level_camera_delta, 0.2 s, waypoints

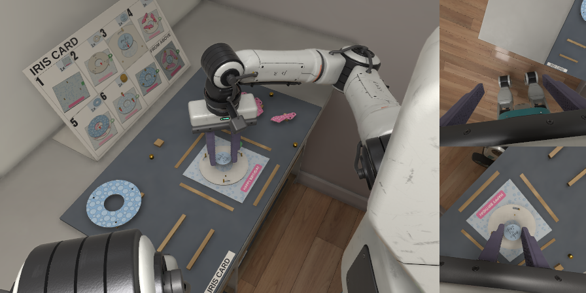R -8 674 523, -1 100 0, -98 -1 -18, 37. L -65 448 60, 0 100 0, 1 0 100, 128. Base. Camera 718, -2 77 63, 100 2 0

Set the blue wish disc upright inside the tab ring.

R501508499500500499499 L499500500 B500500500
